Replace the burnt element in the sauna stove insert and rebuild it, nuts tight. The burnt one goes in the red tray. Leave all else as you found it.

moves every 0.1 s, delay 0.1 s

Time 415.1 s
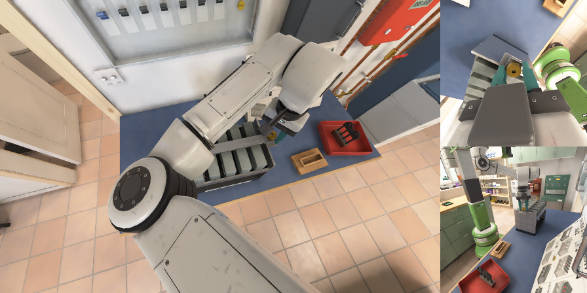C566 R541605306500600500586500449037e477557255

R500500500500440500500
R500500500501441500500
R501500500501441500500e510519496
R500499500500441500500
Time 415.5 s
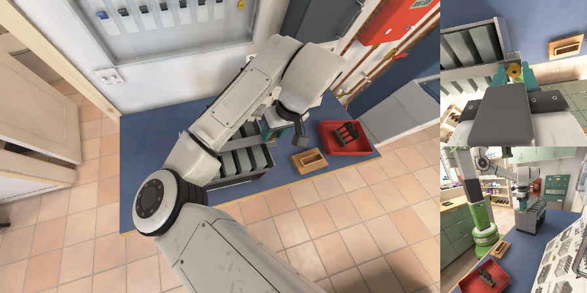C566 R541605306500600500594499535037e481566253

R500500500500441500500
R500500499500441500500e513522496
R501500499500441500500e510514498
R501500500501443500500e504505500
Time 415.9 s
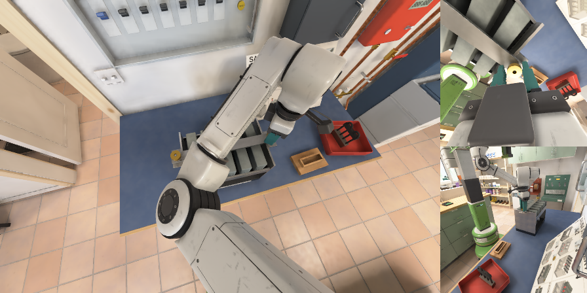C566 R541605306500600500533500595037e486575252

R500500500501451500500e496494501
R500499500500461500484e490485503
R500499500500474500500e490483504
R500500500500484500500e492486503
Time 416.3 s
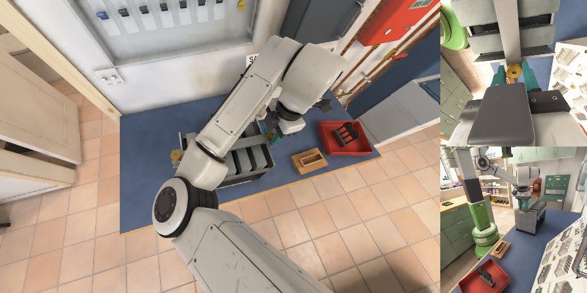C566 R541605306500600500467500594037e485573252

hold
R500500499500498500500
hold
hold
